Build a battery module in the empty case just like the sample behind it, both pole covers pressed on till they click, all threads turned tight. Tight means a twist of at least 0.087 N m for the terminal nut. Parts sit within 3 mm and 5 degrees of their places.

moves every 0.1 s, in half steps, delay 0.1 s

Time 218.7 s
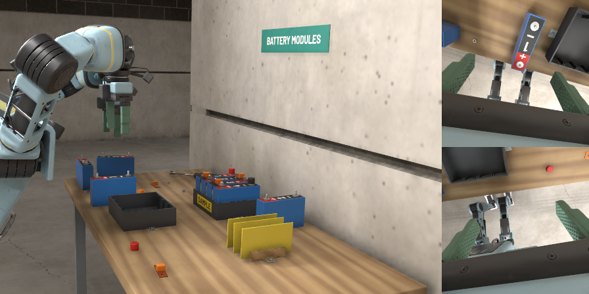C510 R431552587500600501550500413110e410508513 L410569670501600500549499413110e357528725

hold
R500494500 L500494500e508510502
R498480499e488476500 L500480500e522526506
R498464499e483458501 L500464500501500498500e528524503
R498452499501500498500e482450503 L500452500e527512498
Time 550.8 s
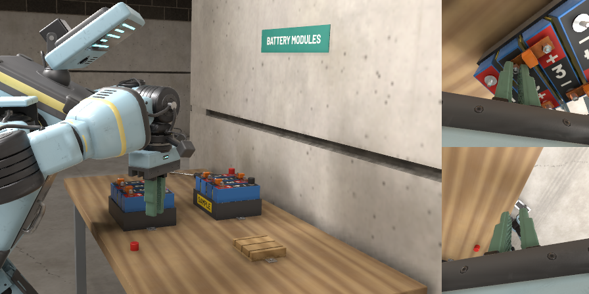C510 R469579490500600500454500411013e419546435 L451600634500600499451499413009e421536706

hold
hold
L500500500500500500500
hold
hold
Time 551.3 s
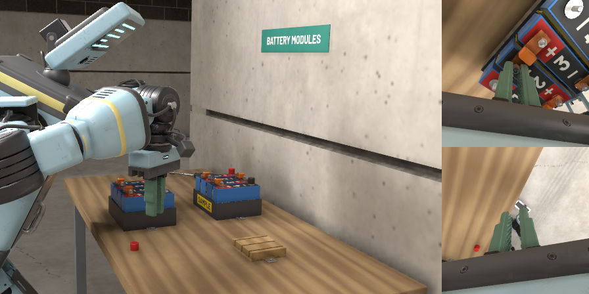C510 R469579490500600500454500411013e419546435 L451600634500600499441500419009e421537706

hold
L500500500500500500510
L500500500500500500505
hold
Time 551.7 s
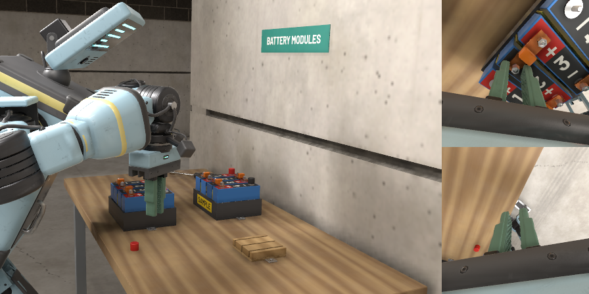C510 R469579490500600500454500411013e419546435 L451600634500600499441500419019e421537706

L502492501500498500500
L502482501500494500500
L500482500500458500500
L500492500500412500500
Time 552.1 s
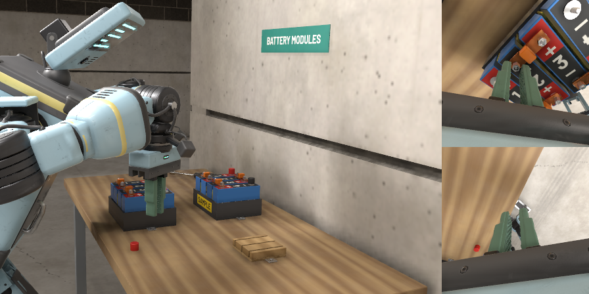C510 R469579490500600500454500411013e419546435 L451597634500600499446500416014e421536706

L500500500500388500500e499492497
L500502500500382500500
L501500498500382500500e499488497
L500500500500382500500
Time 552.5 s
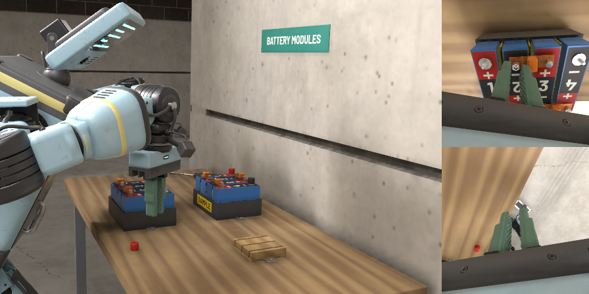C510 R469579490500600500454500411013e419546435 L451597634500600499526499403014e421535706

L500498500500382500500
L500498500500382500500e498490499
L500502500500380500500
L500500500500382500500
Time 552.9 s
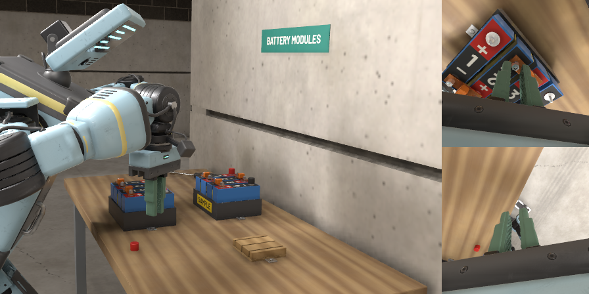C510 R469579490500600500454500411013e419546435 L451597634500600499591500459014e421533705

L500500500500382500500e498492499
L500500500500382500500
L500500500500382500500
L500500500500380500500e499490497
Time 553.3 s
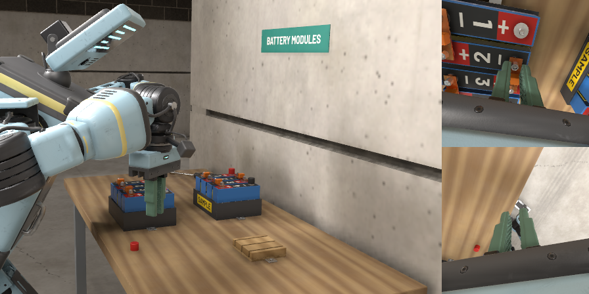C510 R469579490500600500454500411013e419546435 L451597634500600499589500545014e420531705

L500500500500380500500
L500500500500382500500
L500502500500384500500e500490496
L500500500500382500500
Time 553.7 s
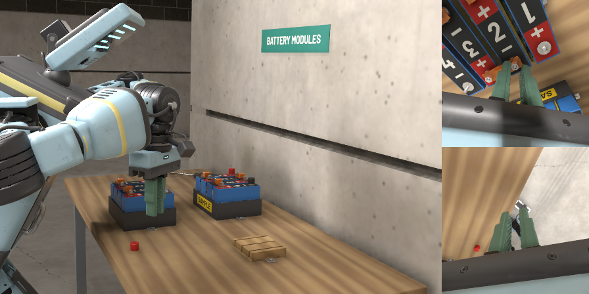C510 R469579490500600500454500411013e419546435 L451597634500600499520501598014e420530705

L501498498500380500500
L500500500500382500500e499490497
L500500500500382500500
L500500500500382500500
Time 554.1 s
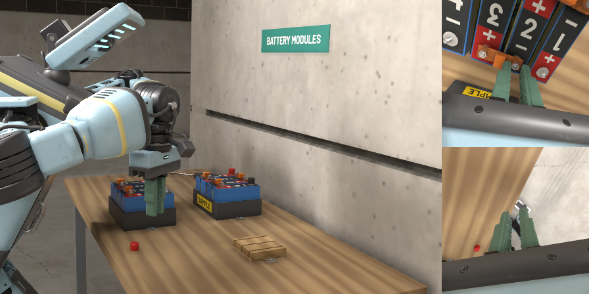C510 R469579490500600500454500411013e419546435 L451597634501600499437501577014e420528704

L500502500499382502500e500492496
L500502500499384502500
L500508500500420500500
L500520500502468501500
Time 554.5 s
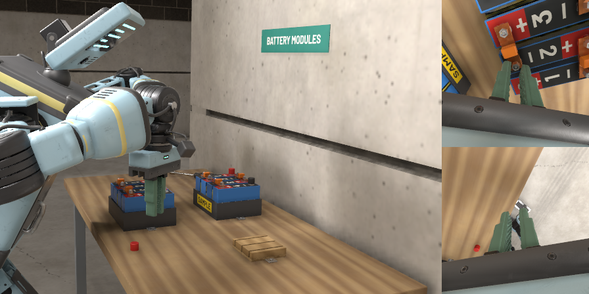C510 R469579490500600500454500411013e419546435 L451597634500600499400500504014e420526704

L500518500
L500508500
hold
hold
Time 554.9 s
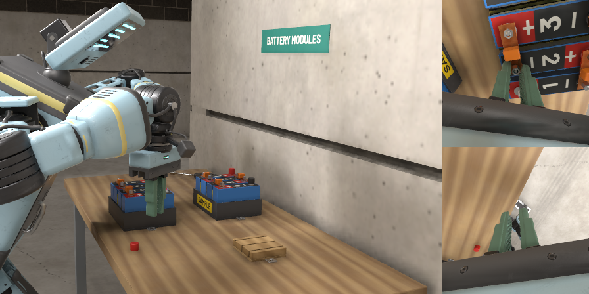C510 R469579490500600500454500411013e419546435 L451600634500600499400500497014e421527704

L500500500500500500486
hold
hold
hold
L500500500500504500500
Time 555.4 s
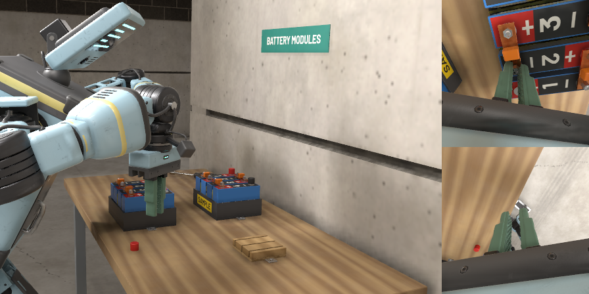C510 R469579490500600500454500411013e419546435 L451600634500600499400500497009e421527704

L500500500500540500500e500498500
L500500500498588499500
L500500500498612499500e499508502
L500500500500616500500
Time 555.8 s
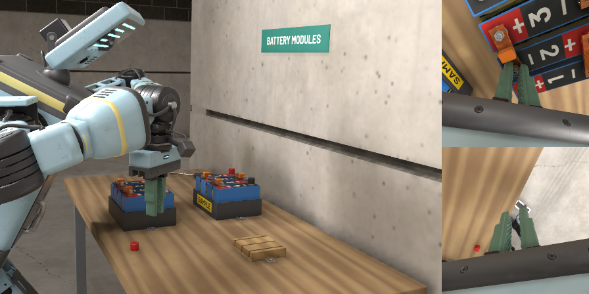C510 R469579490500600500454500411013e419545435 L451600634500600499404500529009e421528704

L500500500500618500500e500502500
L500500500498620499500
L500500500498620499500
L500500500500618500500e501506503
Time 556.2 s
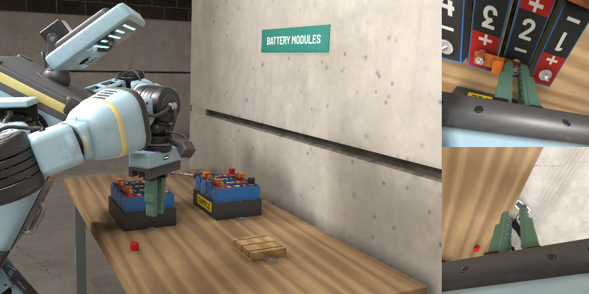C510 R469580490500600500454500411013e419546435 L451600634500600499462501592009e421529704

L500500500500616500500
L500500500500614500500e501506503
L500500500500616500500
L500500500500616500500e500500500
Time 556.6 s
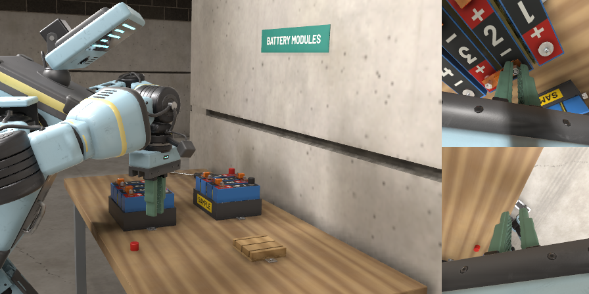C510 R469579490500600500454500411013e419545435 L451600634500600499547501588009e421531705

L502500501498618499500
L501500503498618499500
L501500503500618500500e501502498
L502500501500618500500
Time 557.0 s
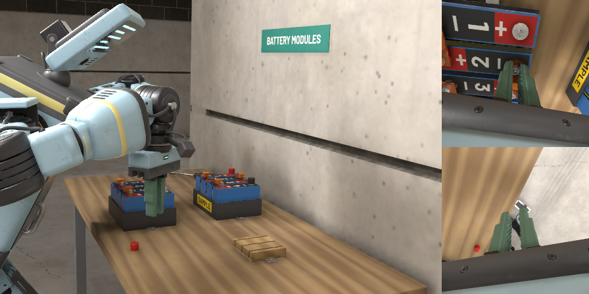C510 R469579490500600500454500411013e419546435 L451600634500600498598500519009e421533705

L502500501500618500500
L502500501501620498500e502504501
L502500501501618498500
L502500501500618500500e501500498
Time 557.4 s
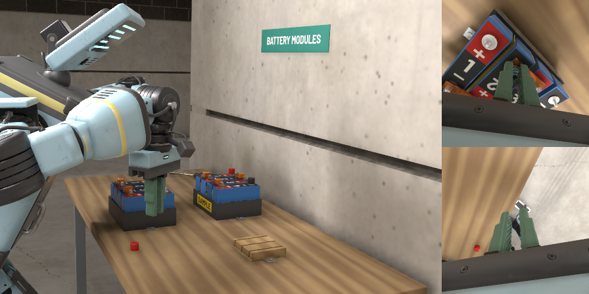C510 R469579490500600500454500411013e419546435 L451600634500600499577499436009e421534705

L502500501500618500500
L502500501500618500500
L502500501498618499500e498504503
L502500501498616499500
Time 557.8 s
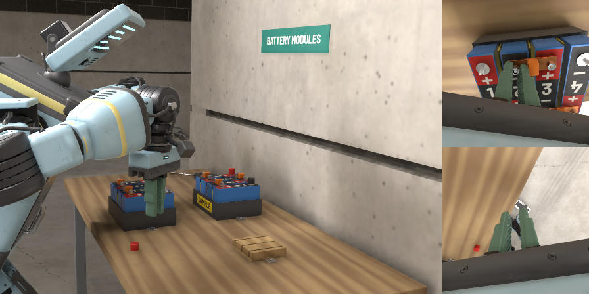C510 R469579490500600500454500411013e419546435 L451600634500600499498499400009e422535705

L502500501501584498500
L502500501500536500500
L502500501500508500500
hold
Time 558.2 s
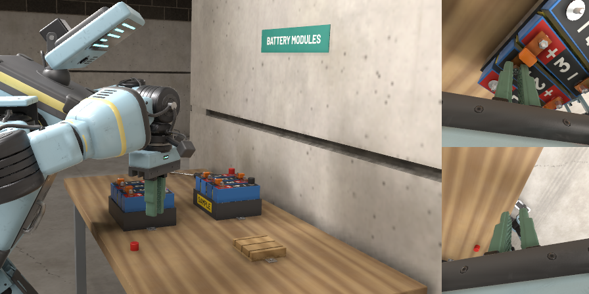C510 R469580490500600500454500411013e419545435 L451600634500600499442499418009e421536705

L502500501500498500510
L502500501500498500505
hold
hold
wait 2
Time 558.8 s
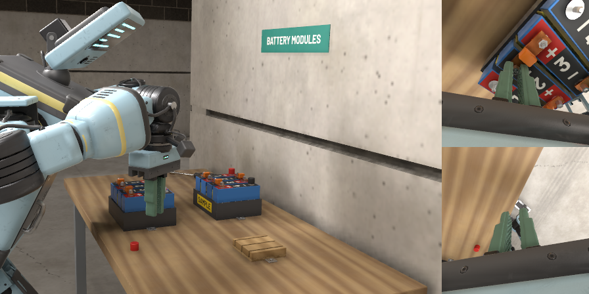C510 R469579490500600500454500411013e419545435 L451600634500600499442499419009e421536705

hold
L500490500
L498478499500498500500
L500480500500464500500e496482500
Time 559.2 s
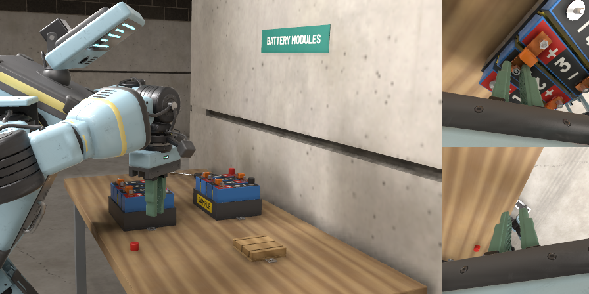C510 R469579490500600500454500411013e419546435 L451599634500600499442499418014e421536706

L500492500500416500500e498482496
L500498500500390500500e499492497
L498500499500384500500
L500500500500382500500e498490499
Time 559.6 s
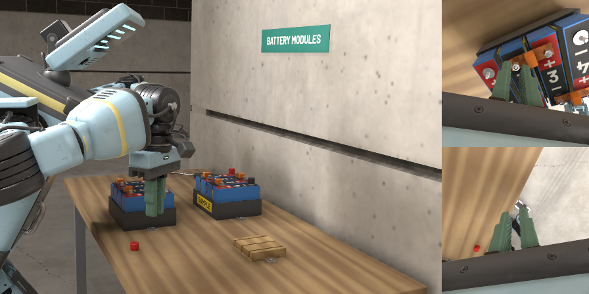C510 R469580490500600500454500411013e419546435 L451597634500600499490499400014e421533705

L500500500500382500500
L500498500500382500500
L500500500499380502500e498494499
L500500500500382500500
